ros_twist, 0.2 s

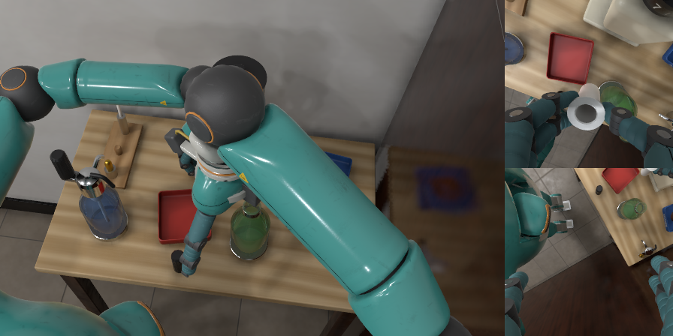R 301 -96 546, -1 0 -100, 100 -6 -1, 126, tips 0 -75 146, 12 74 147, -12 74 147. L 500 81 265, 0 0 -100, 72 -69 0, 19, tips 0 18 144, 12 -18 146, -12 -18 146. Base. Camera 62 -255 1142, 47 25 -85, 53 -85 4

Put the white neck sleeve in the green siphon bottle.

right_twist: {linear: {x: -0.020, y: -0.038, z: -0.032}, angular: {x: 0.00, y: 0.00, z: 0.00}}
right_gripper: {position: 0.126}
right_thumb: {thumb_x: 0.000, thumb_y: 0.000, thumb_z: 0.000}
right_index: {index_x: 0.000, index_y: 0.000, index_z: 0.000}
right_middle: {middle_x: 0.000, middle_y: 0.000, middle_z: 0.000}
left_twist: {linear: {x: -0.025, y: -0.218, z: 0.056}, angular: {x: 0.02, y: 0.01, z: -0.26}}
left_gripper: {position: 0.004}
left_thumb: {thumb_x: 0.000, thumb_y: 0.000, thumb_z: 0.000}
left_index: {index_x: 0.000, index_y: 0.000, index_z: 0.000}
left_middle: {middle_x: 0.000, middle_y: 0.000, middle_z: 0.000}
cmd_vel: {linear: {x: 0.000, y: 0.000}, angular: {z: 0.00}}
